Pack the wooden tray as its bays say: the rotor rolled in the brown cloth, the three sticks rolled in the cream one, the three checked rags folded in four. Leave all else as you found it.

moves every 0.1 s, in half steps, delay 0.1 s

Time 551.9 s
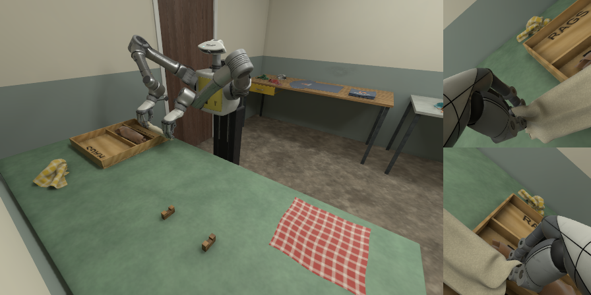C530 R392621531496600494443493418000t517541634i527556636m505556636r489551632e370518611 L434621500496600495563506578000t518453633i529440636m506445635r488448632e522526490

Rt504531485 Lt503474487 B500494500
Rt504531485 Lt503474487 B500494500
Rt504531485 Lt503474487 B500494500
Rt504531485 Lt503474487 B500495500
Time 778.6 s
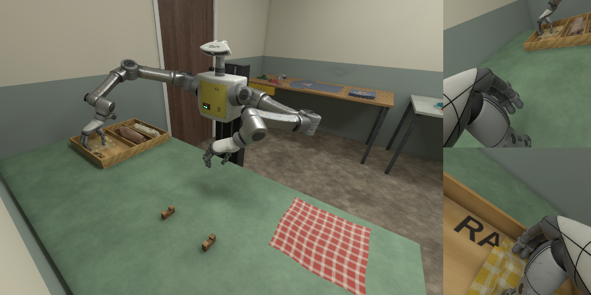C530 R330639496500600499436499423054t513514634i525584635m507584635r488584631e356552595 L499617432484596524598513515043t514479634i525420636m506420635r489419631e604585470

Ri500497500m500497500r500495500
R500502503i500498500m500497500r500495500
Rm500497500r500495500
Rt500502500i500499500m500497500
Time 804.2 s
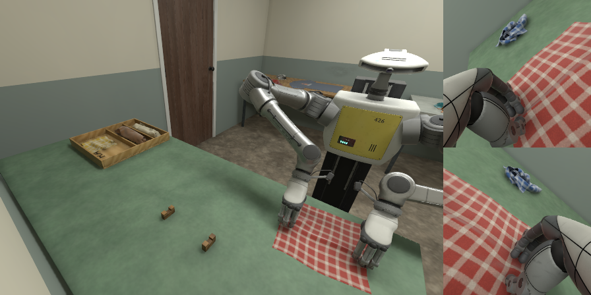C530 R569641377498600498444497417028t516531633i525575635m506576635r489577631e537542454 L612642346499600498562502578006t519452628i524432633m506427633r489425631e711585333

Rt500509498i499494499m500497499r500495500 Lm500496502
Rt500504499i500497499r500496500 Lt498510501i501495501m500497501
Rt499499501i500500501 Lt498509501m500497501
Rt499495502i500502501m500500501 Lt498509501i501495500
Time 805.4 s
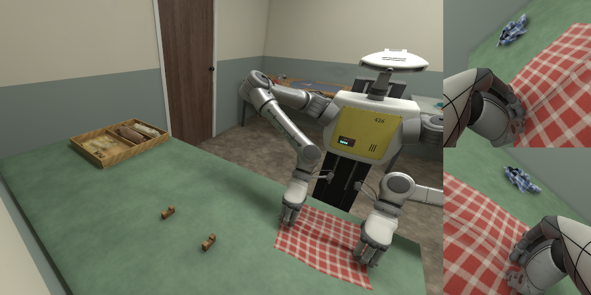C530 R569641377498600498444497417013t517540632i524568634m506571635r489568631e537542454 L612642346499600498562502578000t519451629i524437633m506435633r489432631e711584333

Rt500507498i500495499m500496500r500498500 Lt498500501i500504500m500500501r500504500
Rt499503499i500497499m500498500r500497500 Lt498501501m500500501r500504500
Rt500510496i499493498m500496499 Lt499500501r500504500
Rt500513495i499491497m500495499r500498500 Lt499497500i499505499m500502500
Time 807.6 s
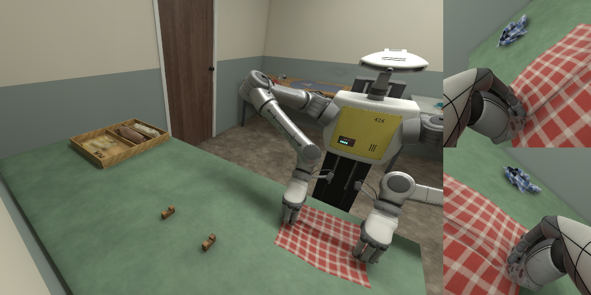C530 R569641377497600498444497417000t519549631i526562635m506562634r489558631e537542454 L612641346499600498562502578000t519451631i524438635m506443633r489444631e711584333

R502486501t502521489 L502486501t502480490
R500480503t502521489i497483493m500493497r500499500 L502480501t502480490
R502476504t501516492 L502476501t502479490
R503474502t501515492 L500476503t502479490
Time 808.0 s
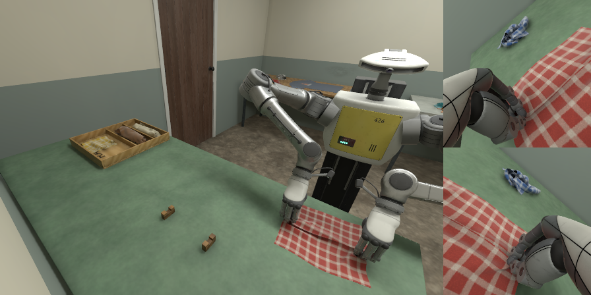C530 R569639377498600498444497417000t520555629i526559634m507559633r489558631e537541455 L612638346499600498562502578000t519451631i524439635m506443633r489444631e712583333

R502474501t501516492m499495498 L500474503t502480490
R500472500t501516492 L502470501t502480490i497518493m500503499r500501500e498480499
R500468500t501516492i495485494 L502468501t502479490e498476499
R500468503t501515492r500499500 L502468501t502479490e498476499
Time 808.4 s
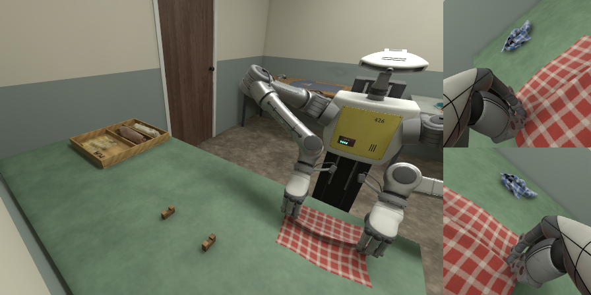C530 R569633377497600498444497417000t520556629i527561635m506555632r489557631e537538457 L612633346499600498562502578000t519451631i524438635m506445632r489444631e712579333

R500480503t501515492i496483493m500498499 L502478501t502478489i498519492
Rt498489505i500496500m501503503r500497500 Lt502478489m500503499r500501500
Rt498491505i499495500m501501503r500499500 Lt502478489
Ri498494500m501500503 Lt502479489i495517493m500503499
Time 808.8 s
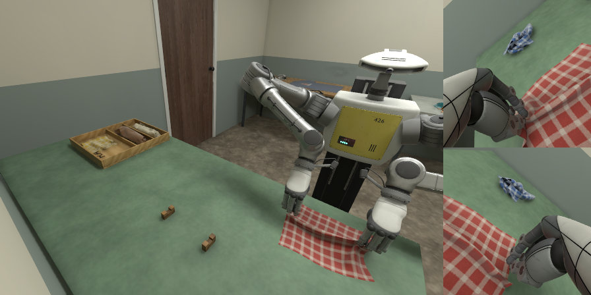C530 R569629377498600498444497417000t519552631i526561636m506556634r489555631e537535459 L612629346499600498562502578000t519446630i526443634m506446632r489445631e712576332

Rt500502500i498493498m500499500 Lt501483491r500501500
Rt502517493i497486494m499495497 Lt501483491i495516493m500503499
Rt503527487i496481492m499492496 Lt501483491i496518492
Rt503527486i496481491 Lt501483491r500499500
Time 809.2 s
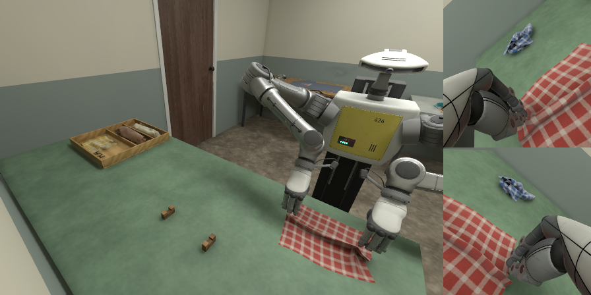C530 R569630377498600498444497417000t519550633i526558636m506555634r489555631e537535459 L612629346499600498562502578000t519446630i525440636m506447632r489446631e712576333

Rt503525487 Lt501482491i497519492
Rt502521489i494482492 Lt501482491
Rt502524488i498478491 Lt501482491
Rt502524487i501477490m500497498 Lt501482491m500503499
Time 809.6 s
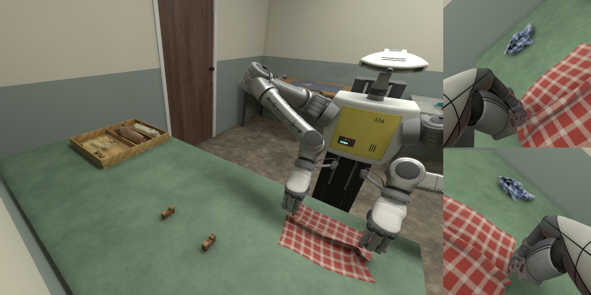C530 R569630377498600499444497417000t519552632i520561637m506551633r489555631e537535459 L612629346499600498562502578000t519446630i524439636m506447632r489445631e712576333

Rt501519490i498481492m500500499r500502501 Lt501486493i498517493m500501500r500498500
Rt498497499i497497497m500508501r500512501 Lt498503499i500504497m500492501r500491500
Rt495475502i501512499m501528504r500518501 Lt496521503i500491499m500485502r500483501
Rt495469503i501520499m501531504r500520500 Lt496523504i500487500m500480503r500487500
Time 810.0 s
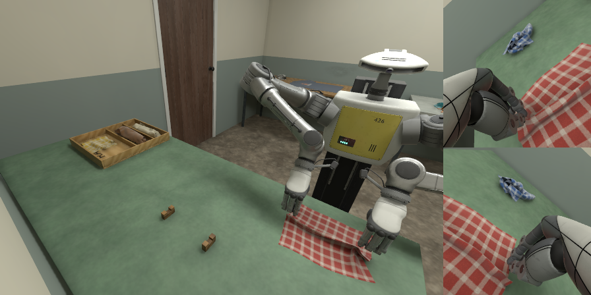C530 R569630377498600499444497417000t519552631i525561636m506554632r489563632e537535459 L612629346499600498562502578000t519448630i525439635m506443633r489439631e712576333

Rt495472502i500516500m501521501r500512499 Lt496523504i500487501m500485502r500491499
Ri500510499m500507499r500509499 Lt498512501r500494499
Rt499495500i500504500 Lr500495500
hold
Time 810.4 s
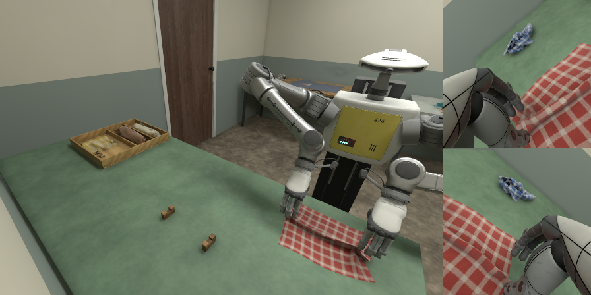C530 R569630377498600498444497417044t514521634i525580635m507582635r489581631e537535459 L612629346499600498562502578032t515473634i525425636m506425636r489426631e712576333

hold
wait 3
L494516501
L488534499
L490540497
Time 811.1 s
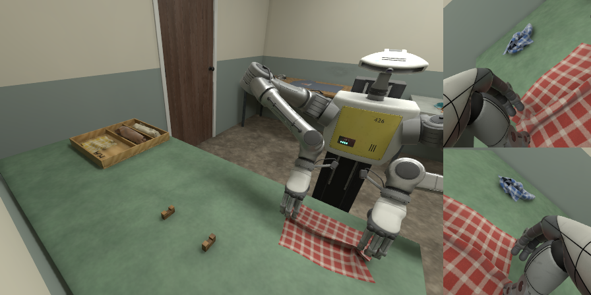C530 R569630377498600498444497417045t514520634i525582636m507582635r489582631e537535459 L612631346499600498562502578033t515474634i525425636m506424636r489424631e711577333

L493532500
L497524500
R502498504 L502518501
L502516501
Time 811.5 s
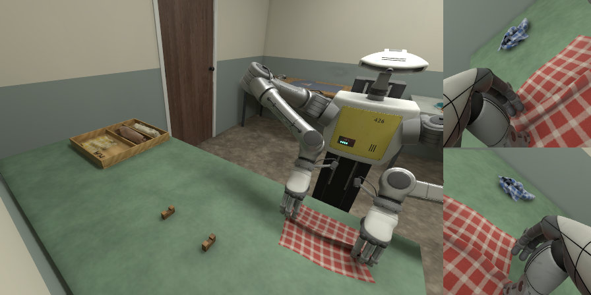C530 R569630377498600499444497417045t514520634i525582636m507582635r489582631e537535459 L610638346499600499562502578033t515474634i525425636m506424636r489424631e709582333

L500512503
L502510501
L502506501
hold
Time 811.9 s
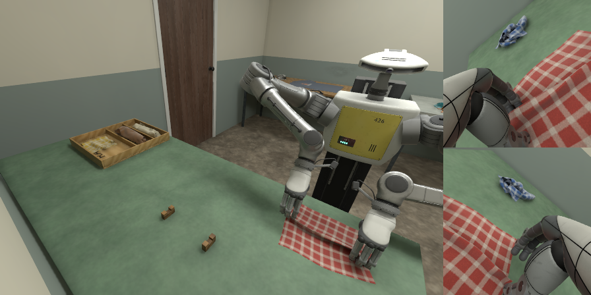C530 R569630378498600498444497417045t514520634i525582636m507582635r489582631e537535459 L610641346499600498562502578033t515474634i525425636m506424636r489424631e709584333

hold
L498502499t500502501i500498500m500498500r500498500
L498502496t499506501i500495500m500495500r500495500
L498502496t498510500i500492500m500492500r500492500
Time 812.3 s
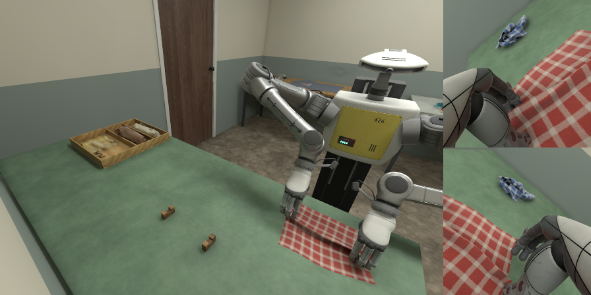C530 R569630378498600498444497417045t514520634i525582636m507582635r489582631e537535459 L609641345499600499562502578036t514475634i525424636m506423636r489423631e709584333

L498502496t498514499i500490500m500490500r500490500
L498502496t497518499i500489500m500490500r500490500
L498502496t497517499i500492500m500492500r500492500
L497502498t498512499m500494500
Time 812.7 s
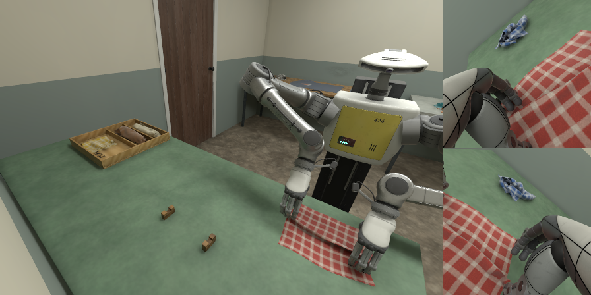C530 R569630378498600499444497417045t514520634i525582636m507582635r489582631e537535459 L609641344499600499562502578064t512491634i525411636m506412635r489411631e709584333

L497500498m500495500
L498500496t499500500i500500499m500499500
L498500496t501486501i500505500m500504500r500504500e494498501
L498500496t502474500i499511499m500508499r500507500e496492499
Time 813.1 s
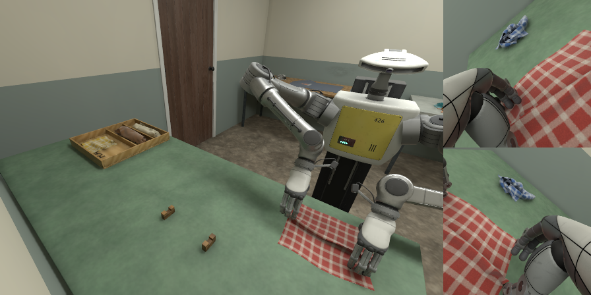C530 R569630378498600498444497417045t514520634i525582636m507582635r489582631e537535459 L608641343499600498562502578074t511499633i525409635m507408635r489408631e709585333

L498500496t502467498i499515499m500510499e494500501
Lt500502500i500493500m500496500r500496500e497502500
Lt498515500i501488501
Lt496521501
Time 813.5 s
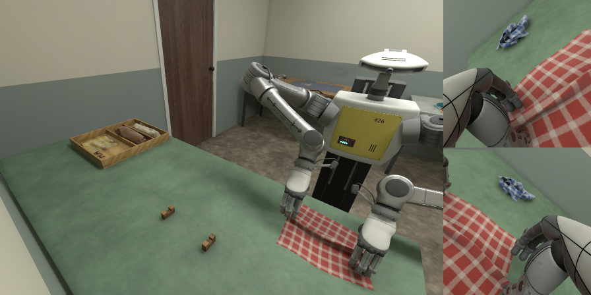C530 R569630378498600499444497417045t514520634i525582636m507582635r489582631e537535459 L607641342499600499562502578049t514478634i524414635m507412635r489411631e708583333

Lt498515500
Lt498510500
Lt499505499
hold
